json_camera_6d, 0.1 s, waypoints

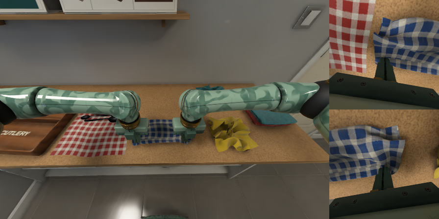R 84 126 472, -2 70 72, 100 -4 6, 2. L -117 129 470, -1 70 72, 100 0 1, 2. Base. Head 0 46. Camera 1265, 0 -70 -72
{"right": {"position": [0.084, 0.126, 0.472], "rotation": [-0.072, -0.716, 0.694, 0.997, -0.039, 0.064], "gripper": 0.002}, "left": {"position": [-0.117, 0.129, 0.470], "rotation": [-0.005, -0.716, 0.699, 1.000, 0.001, 0.008], "gripper": 0.002}, "base": [0.000, 0.000, 0.000], "head": [0.001, 0.799]}

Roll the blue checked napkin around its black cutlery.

{"right": {"position": [0.084, 0.112, 0.462], "rotation": [-0.046, -0.717, 0.696, 0.999, -0.020, 0.045], "gripper": 0.002}, "left": {"position": [-0.117, 0.113, 0.461], "rotation": [0.006, -0.718, 0.696, 1.000, 0.008, -0.001], "gripper": 0.004}, "base": [0.000, 0.000, -0.001], "head": [0.006, 0.790]}
